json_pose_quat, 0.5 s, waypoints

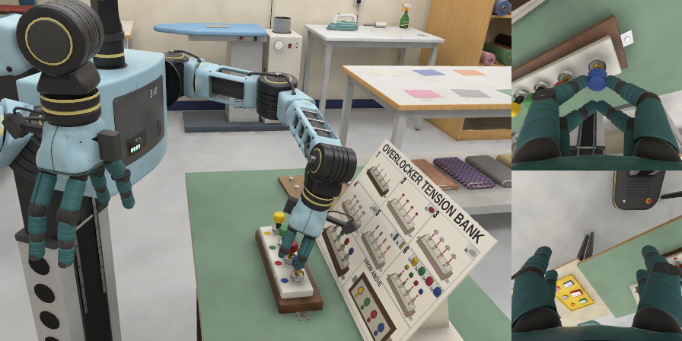R 260 -398 348, 0 0 -100, 0 100 0, 112, tips 19 -66 131, 19 66 131, -19 66 131, -19 -66 131. L 457 -42 102, -26 -1 -97, 3 -100 0, 18, tips 19 17 130, 19 -17 131, -19 -5 127, -19 7 127. Base. Camera 578 -807 660, -23 87 -44, 96 28 5
{"right": {"position": [0.260, -0.398, 0.348], "rotation": [0.001, 0.000, -1.000, -0.001], "gripper": 0.112, "thumb": [0.019, -0.066, 0.131], "index": [0.019, 0.066, 0.131], "middle": [-0.019, 0.066, 0.131], "ring": [-0.019, -0.066, 0.131]}, "left": {"position": [0.457, -0.042, 0.102], "rotation": [0.001, 0.992, 0.013, -0.129], "gripper": 0.018, "thumb": [0.019, 0.017, 0.130], "index": [0.019, -0.017, 0.131], "middle": [-0.019, -0.005, 0.127], "ring": [-0.019, 0.007, 0.127]}, "base": [0.000, 0.000, 0.000]}

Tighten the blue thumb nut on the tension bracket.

{"right": {"rotation": [0.000, 0.000, -1.000, -0.001]}, "left": {"position": [0.470, -0.026, 0.103], "rotation": [-0.081, 0.769, -0.626, -0.101], "gripper": 0.004, "thumb": [0.019, 0.005, 0.126], "index": [0.019, 0.003, 0.122], "middle": [-0.019, 0.002, 0.123], "ring": [-0.019, -0.002, 0.123]}}
